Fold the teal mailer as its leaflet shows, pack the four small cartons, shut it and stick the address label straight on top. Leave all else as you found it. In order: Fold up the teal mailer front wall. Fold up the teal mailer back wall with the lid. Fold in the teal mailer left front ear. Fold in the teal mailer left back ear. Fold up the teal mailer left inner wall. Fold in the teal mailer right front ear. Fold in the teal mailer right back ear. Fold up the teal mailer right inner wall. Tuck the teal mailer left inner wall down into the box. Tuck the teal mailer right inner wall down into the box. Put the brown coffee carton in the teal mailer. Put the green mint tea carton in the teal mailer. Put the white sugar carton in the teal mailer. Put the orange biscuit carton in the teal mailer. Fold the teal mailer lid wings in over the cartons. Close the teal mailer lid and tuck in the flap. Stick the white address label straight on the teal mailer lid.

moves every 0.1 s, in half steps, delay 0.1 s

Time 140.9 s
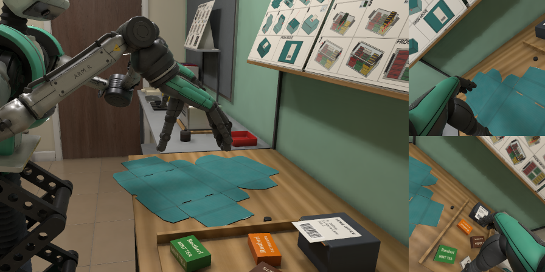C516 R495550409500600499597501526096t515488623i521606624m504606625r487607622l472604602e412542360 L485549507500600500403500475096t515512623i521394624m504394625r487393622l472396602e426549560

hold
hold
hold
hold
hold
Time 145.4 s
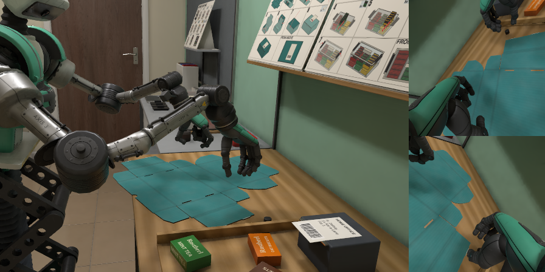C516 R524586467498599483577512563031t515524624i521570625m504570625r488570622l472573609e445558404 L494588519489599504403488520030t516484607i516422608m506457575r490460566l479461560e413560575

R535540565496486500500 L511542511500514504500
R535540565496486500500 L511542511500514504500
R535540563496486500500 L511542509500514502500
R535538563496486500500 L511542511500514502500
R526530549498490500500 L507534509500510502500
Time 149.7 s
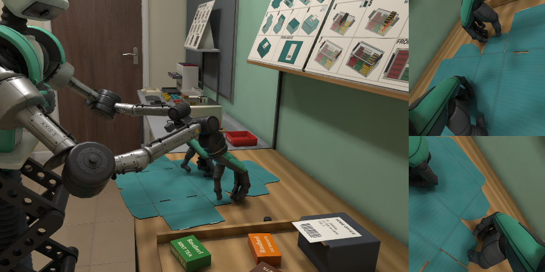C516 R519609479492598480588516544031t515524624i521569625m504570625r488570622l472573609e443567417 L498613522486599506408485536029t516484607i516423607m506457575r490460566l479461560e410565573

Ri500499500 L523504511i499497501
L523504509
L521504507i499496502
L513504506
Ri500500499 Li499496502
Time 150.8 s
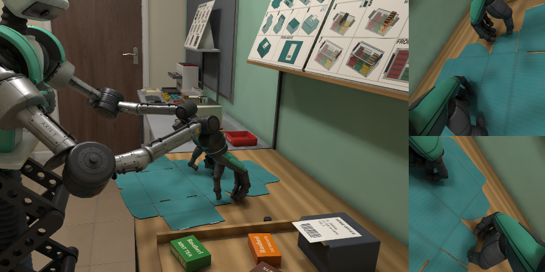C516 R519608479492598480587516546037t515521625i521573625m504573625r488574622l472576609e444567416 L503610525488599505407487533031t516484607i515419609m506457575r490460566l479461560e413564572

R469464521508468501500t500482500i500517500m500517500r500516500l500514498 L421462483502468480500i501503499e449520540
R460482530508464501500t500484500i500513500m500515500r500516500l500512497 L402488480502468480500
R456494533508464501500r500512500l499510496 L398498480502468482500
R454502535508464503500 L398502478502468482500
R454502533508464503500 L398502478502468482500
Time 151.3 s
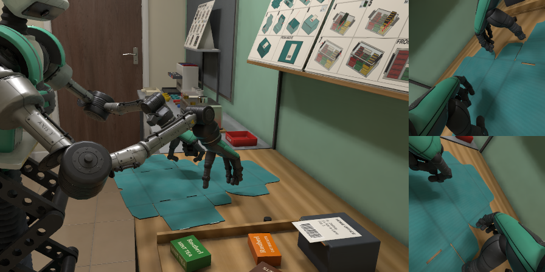C516 R512601485497599485571513569086t515496625i521598626m504597625r487597622l473595607e443566412 L485601521504600506400504506030t516484607i516421608m506457575r490460566l479461560e400569580

R456500533508464501500 L398504478502468482500
R456500533510464501500 L396504476502468482500e455532489
R456500533510464503500 L398504476504468480500e460530483
R456500533508466503500 L398504478504468480500e463532475
R454502533508466501500 L398506476504468482500e464534467
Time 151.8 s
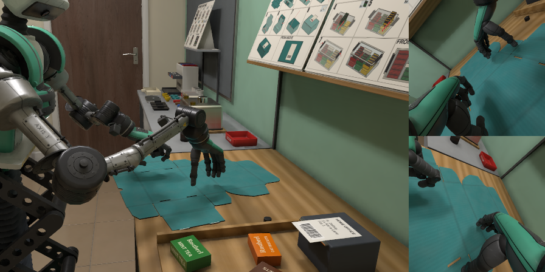C516 R501601492499600491548508587088t515495625i521599626m504598625r487599622l472599605e441568411 L463601516518598509404520481030t516484607i516421608m506457575r490460566l479461560e386578579

R454502533508464501500 L400512476502468482500e451542454
R456502533508464501500 L410530475502468480500e424548441
R458506531508466501500 L424550475502470482500e409546433
R467522524506476503500 L454540482503480488500e435528452
R480538514 L481518492
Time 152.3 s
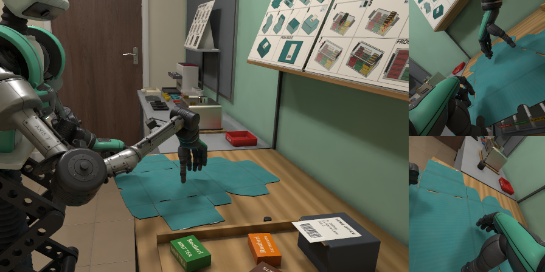C516 R489602502500600498515502599088t515495625i521599626m504598625r487599622l472599605e440570412 L437607510532593519420537453030t516484607i516421608m506457575r490460566l479461560e370588568

R493540505502498500500
R498532502
R500524500500500500500
R498522500
hold
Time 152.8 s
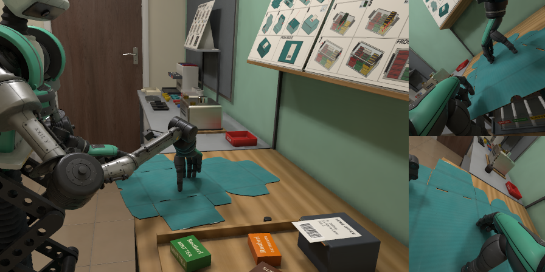C516 R486610504500600500510500599088t515495625i521599626m504598625r487599622l472599605e438572413 L435609509533592521422539451030t516484607i516421608m506457575r490460566l479461560e367589565

R498518498m500501501
Rm500502501
hold
Rt501501500
Rm500503502
hold
L504500502
Rm500504502
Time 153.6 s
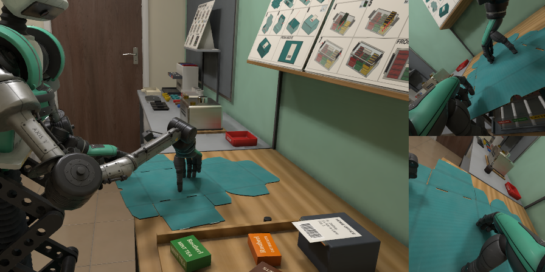C516 R486610504501600501511498599088t515494624i521598626m504597625r487599622l472599605e437572413 L435609509534592521422539451030t516484607i516421608m506457575r490460566l479461560e367589565

hold
Rt501502500
Rm500505501
L504512500
L508532503e477504493
Rm500505501 L513538508e473504493
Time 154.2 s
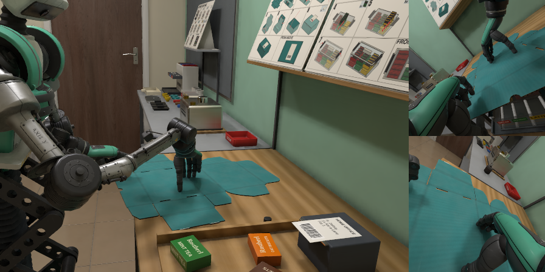C516 R486610504501600502511498599088t515495624i521598626m504597625r487599622l472599605e437572413 L436611509534592521422540451030t516484607i516421608m506457575r490460566l479461560e367589565

Rt501502501 L521522511
Rm500506501 L525506511
L523498509498500500500
L517494508
L513486506498500504500
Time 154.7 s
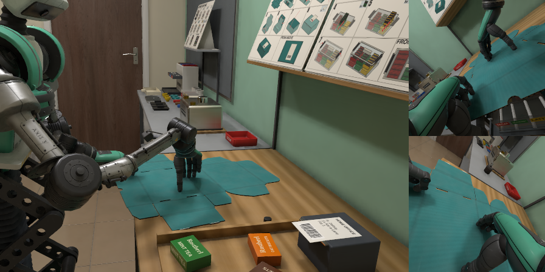C516 R486610504501600502511498599088t515495624i521598626m504598626r487599622l472599605e437572413 L440614511533592520422539451030t516484607i516421608m506457575r490460566l479461560e365590565

Rm500506500 L511482505497500506500
Rm500507500 L511484505495500507500t499500500
L517482508490500515500
L523474509485500524500
L529464511483502528500
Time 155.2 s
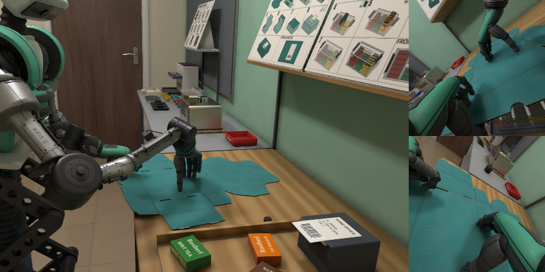C516 R486610504501600501511499599089t515496625i521598626m504600625r487599622l472599605e437572413 L443611513525595516419530449031t515485608i516421608m506457575r490460566l479461560e366590565

Rm500504500 L535460512483506528500
Rt501504501i500499500m500499500 L545458513487512521500
Rt501508501i500496501m500496500 L555458513493520509500t502498499e543490511
Rt501514501i500493501m501494500 L563468515498524502500e540484523
R498520496t501515502i500493501m501493501 L568482520500526500500t503497498
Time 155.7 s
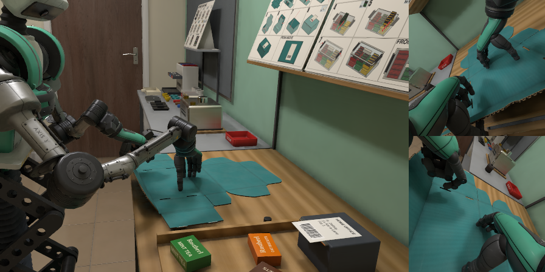C516 R486610505501600499511501599090t514496625i521598626m503604625r487599622l472599605e438572414 L452602516510599504411511457032t514486608i516421608m506457575r490460566l479461560e374589564

Rt501514502 L568500520500522500500t503497498
Rt501509501i500496501 L566516522500516500500t503497498
Rt501504501i500499501m501496501 L560532521498510500500
Rt501503500 L552546520
L537542514500500500500
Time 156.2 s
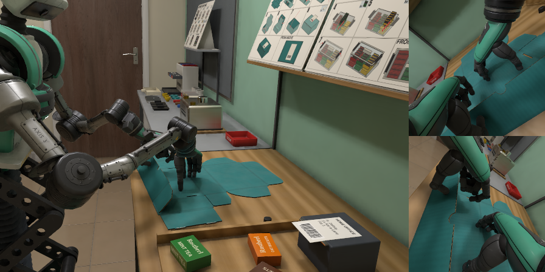C516 R486610504501600500511500599083t514500625i520595627m503602625r487599622l472599605e438572413 L467604520510599503405511471030t517484607i516421608m506457575r490460566l479461560e379586569

Rt502505501 L521534511
L504516504
Rt504502501i501499500 L486486496
L465464488500494498500t500501500e496502500
Rt503505500i500499499 L446456480500490498500
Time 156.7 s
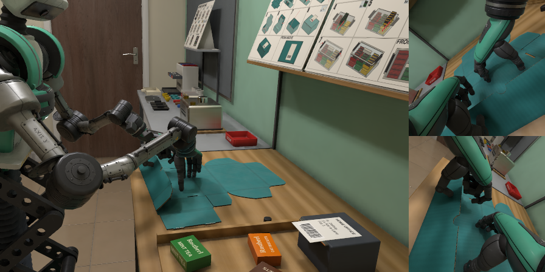C516 R486610504500600501510499599082t512500625i521594627m504600625r487599622l472599605e438572413 L467603520510599503405510470029t517482606i516421608m506457575r490460566l479461560e380586568

L440454479500486502500t499502500
Rt503505501 L450450482499486506500
Rt503502501i500501500 L467460488499490508500
Rt503501500i500502500 L485480494t499501500
Rt503499500
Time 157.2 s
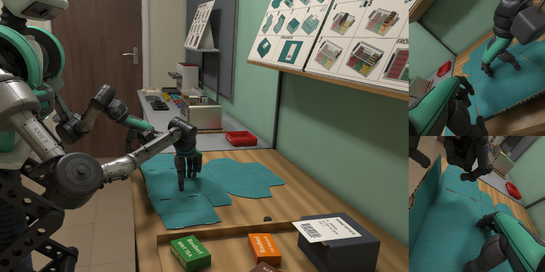C516 R486610504501600500510500599082t512500625i521594626m504600625r487599622l472599605e438572413 L455592516508600503408508461030t516484607i516421608m506457575r490460566l479461560e381587564

Rt503498500i500502500
hold
R496518496t503502500i500499500r500494500l501495502 L502500502t500502502i499499502
R496496496t503511501i500493501m500497501 L506496517500512502500t500507510i499493511
R496466496t504523500i499487501m500494501 L512490536500526502500t499510515i499491517
R500438500t503531498i499484500m500490500 L512484550500534502500t499514514i500486514
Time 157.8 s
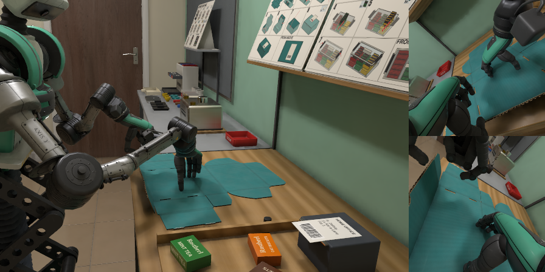C516 R486610504500600500510500599081t513502625i521595626m504600625r488595622l472595607e438572413 L455592517507600503407507464034t516487610i515419612m506457575r490460566l479461560e381587565

R500424502t502526496i499486499m500491499r500497500l500498501 L510482554500536502500t497517508i500487507
R494434499500512500500t499496499i500508499m500500499r500500499l500493502 L510482552500538502500t501516502i501485499
R488448497502526498500t499493500i501507499m500497500r500495500l500487502 L512484550500538502500t502512499i500490498e478466564
R485460494502536498500t499494501i501501499m500493500r500490500l500485501 L516486548500536500500t501506498
R483460494502538498500t500500501i500492499m500488500r500488500l500488500 L520488549500536500500
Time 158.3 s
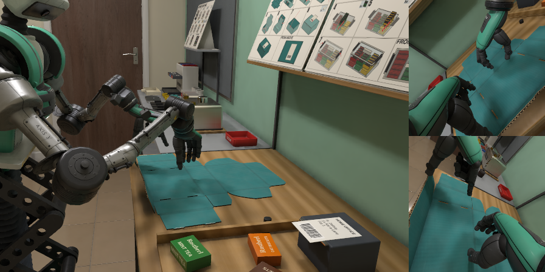C516 R485594504500600500519500598052t515522624i521587626m504591625r488592621l473587609e440569411 L458588530505600501400505495067t515509624i515398625m506457575r490460566l479461560e376581580

R476462495502538498500t500501500i500489500m500488500r500488500l500495500 L532492538500536502500t499501500
R468470496502538496500t500501500i500488500m500488500r500488500l500495500 L543500525500536502500
R462480496500538496500t500503499i500498500m500499500r500495500l500501500 L549506508500536502500
R458490495500536498500t501516496i500494499m500498499r500497500l500499500 L551512496500536502500
R470496496500526500500t500500501i500497500m500497500r500497500l500498500 L537510492500526500500
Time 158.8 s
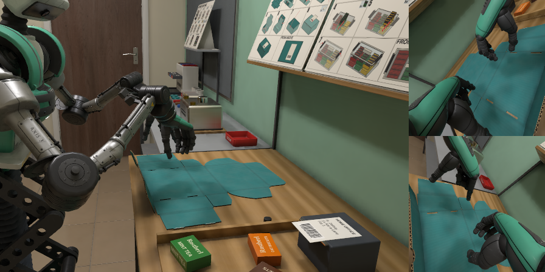C516 R478585502504600502551496586035t515523624i521573625m504574625r488574622l473575609e437571408 L467587538504600500404503527071t515513623i515397625m506457575r490460566l479461560e378574588

R486498498t500497501m500496500
R496498500500502500500t499492502m500496501
Rm500497500
L498500500500500500500
Rm500499500
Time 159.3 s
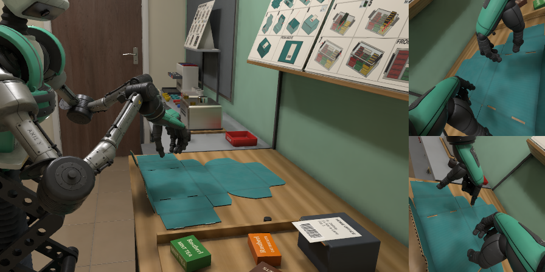C516 R474585502504600502561496579032t515524624i521570625m504571625r488571622l472573609e435572408 L471588537503600500408503538070t515512623i515397625m506457575r490460566l479461560e381573587

hold
R490500499500508500500 L511502495500508500500
R474502497502522498500 L529510489500522502500
R460504495502532496500 L544516483500532502500
R456504495502536496500 L548516484500536502500
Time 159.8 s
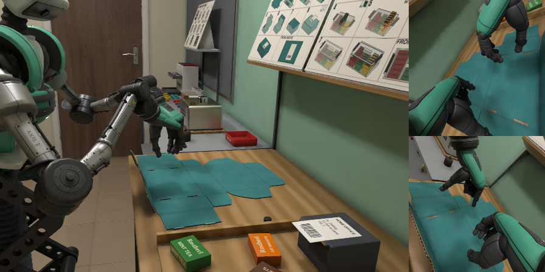C516 R471585501505600502568495573031t515524624i521570625m504570625r488571622l472573609e434573408 L475589536502600500412502547070t515512623i515397625m506457575r490460566l479461560e384573587

R456502495502536498500 L548516484500536502500
R454502495502538498500 L550516484500536502500
R454502495500530498500 L550516484500536500500
R454502497 L550516484500534500500
R456508497 L548516484500526500500
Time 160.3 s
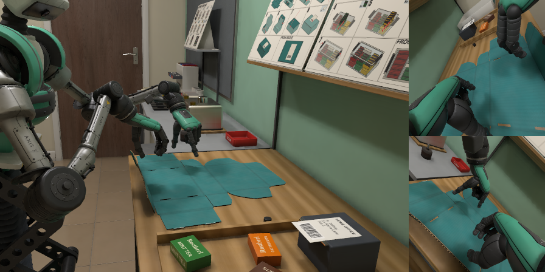C516 R460585500508600503586492550031t515524624i521570625m504570625r488571622l472573609e428579411 L488594532501600500432500573070t515512623i515397625m506457575r490460566l479461560e398570581

R460516495500500500500 L548516484
R470526496 L538512488
R484536498 L519504494500500498500
R492534499 L504500498
R498518500
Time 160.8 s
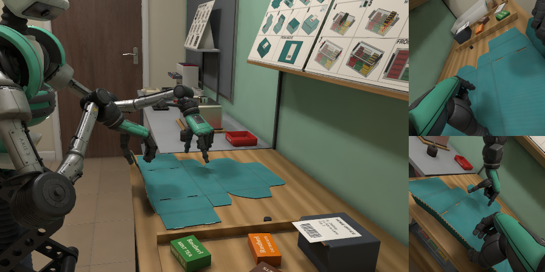C516 R452591499508600503587492549031t515524624i521570625m504570625r488571622l472573609e423581408 L497596529500600500439500579070t515512623i515397625m506457575r490460566l479461560e407567575

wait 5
L498498500
hold
hold
hold
R508526503t500505500i500495500m500495500r500495500l500495500
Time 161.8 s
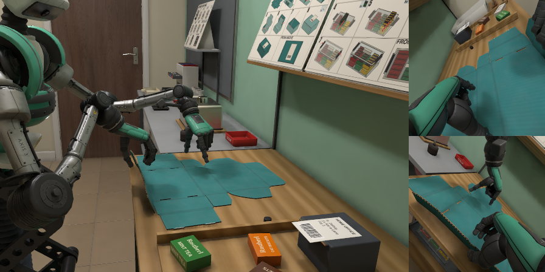C516 R452593499508600503587492549031t515524624i521570625m504570625r488571622l472573609e422581407 L497596529501600500438500579070t515512623i515397625m506457575r490460566l479461560e407567575

R513552506
R517566506t500505500i500495500m500495500r500495500l500495500
R518560504t500505500i500495500m500495500r500495500l500495500e491498487
R512538503t500504500i500495500m500495500r500495500l500495500
Rt500504500i500495500m500495500r500495500l500495500
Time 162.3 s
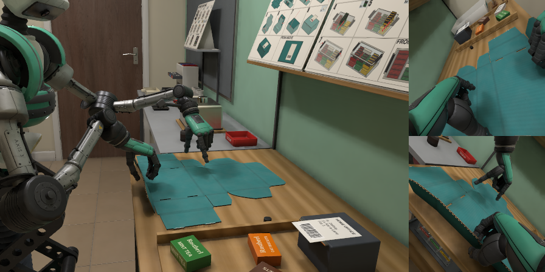C516 R456605500508600502587492549018t515530625i521564625m504564625r488564622l472566609e420581405 L497596529501600500438500579070t515512623i515397625m506457575r490460566l479461560e407567575

Rt500505500i500495500m500495500r500494500l500495500
Rt500505500i500495500m500495500r500495500l500495500
Rt500505500i500495500m500495500r500494500l500495500
Rt500505500i500494500m500495500r500494500l500495500
Rt500505500i500494500m500495500r500494500l500495500
